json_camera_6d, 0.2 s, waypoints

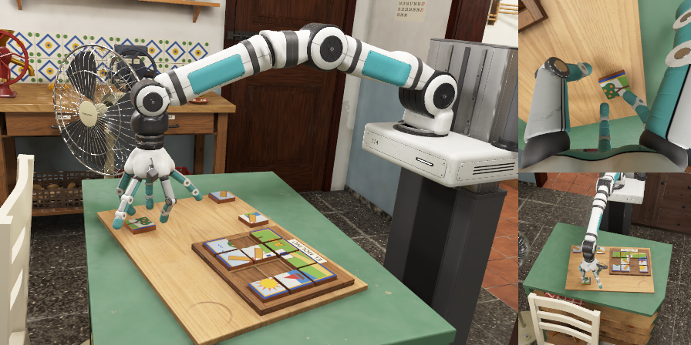R -242 85 1054, -7 95 32, -78 -25 58, 67, tips 0 -43 147, 112 -36 129, 24 33 147, -24 33 147, -112 -36 129. Base. Camera 500, 8 -94 -32
{"arm": {"position": [-0.242, 0.085, 1.054], "rotation": [-0.628, 0.209, -0.750, -0.776, -0.249, 0.580], "gripper": 0.067, "thumb": [0.000, -0.043, 0.147], "index": [0.112, -0.036, 0.129], "middle": [0.024, 0.033, 0.147], "ring": [-0.024, 0.033, 0.147], "little": [-0.112, -0.036, 0.129]}, "base": [0.000, 0.000, 0.000]}

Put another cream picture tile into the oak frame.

{"arm": {"position": [-0.267, 0.089, 1.069], "rotation": [-0.763, 0.150, -0.629, -0.642, -0.290, 0.709], "gripper": 0.067, "thumb": [0.000, -0.043, 0.146], "index": [0.112, -0.037, 0.129], "middle": [0.024, 0.034, 0.147], "ring": [-0.025, 0.033, 0.147], "little": [-0.112, -0.037, 0.129]}, "base": [0.000, 0.000, 0.000]}
